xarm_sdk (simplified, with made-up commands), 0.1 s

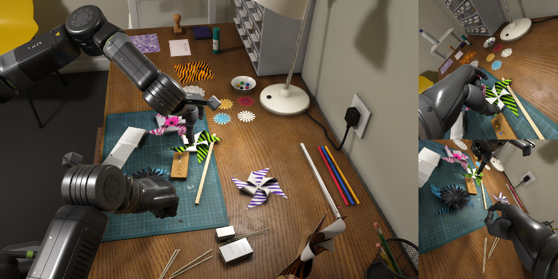R 504 -171 838, 0 0 -100, 81 58 0, 0, tips 33 78 94, 29 110 121, 5 40 64, -10 37 59, -22 38 55. L 644 103 819, 10 5 -99, -46 -88 -9, 51, tips 15 -1 125, 15 -92 125, 6 -44 74, -10 -40 66, -21 -40 60. Camera 520 -628 1454, 16 72 -68, 98 -22 0
right.set_servo_cartesian([504.4, -170.9, 838.2, 179.9, -0.2, 125.5])
right.set_gripper_position(0)
right.move_thumb(32.5, 77.8, 94.1)
right.move_index(28.5, 110.1, 121.0)
right.move_middle(5.2, 40.1, 63.7)
right.move_ring(-9.8, 37.3, 58.5)
right.move_little(-22.1, 37.9, 54.6)
left.set_servo_cartesian([643.9, 102.8, 819.2, -175.0, -3.9, -28.1])
left.set_gripper_position(455)
left.move_thumb(14.6, -1.4, 124.7)
left.move_index(14.9, -92.0, 125.1)
left.move_middle(6.2, -43.6, 74.2)
left.move_ring(-9.6, -40.0, 65.8)
left.move_little(-21.3, -39.6, 59.6)

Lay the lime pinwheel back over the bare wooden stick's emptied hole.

right.set_servo_cartesian([504.5, -175.0, 839.0, 180.2, 0.0, 125.0])
right.move_thumb(32.7, 77.6, 94.2)
right.move_index(28.6, 109.3, 121.7)
right.move_middle(5.8, 40.7, 63.6)
right.move_ring(-9.7, 37.6, 59.0)
right.move_little(-22.0, 38.0, 54.5)
left.set_servo_cartesian([640.6, 101.7, 818.2, -175.8, -4.5, -19.0])
left.set_gripper_position(451)
left.move_thumb(14.7, -1.8, 124.7)
left.move_index(14.9, -92.1, 125.1)
left.move_middle(6.6, -44.3, 74.9)
left.move_little(-21.1, -39.6, 59.8)
